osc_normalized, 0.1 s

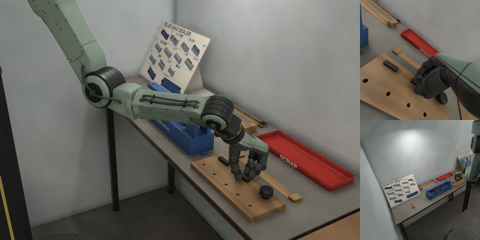R 481 -472 37, 0 0 -100, 100 -9 0, 20, tips 19 37 149, 31 76 150, 8 76 150, -14 49 80. Base. Camera -225 -1154 671, 51 74 -43, 83 -56 2

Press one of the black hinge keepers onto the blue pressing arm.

[0.000, 0.000, 0.000, 0.000, 0.000, 0.000, 0.77, 0.001, 0.015, 0.000, 0.000, -0.012, 0.000, 0.000, -0.015, 0.000, 0.000, 0.000, 0.000, 0.000, 0.000, 0.000]
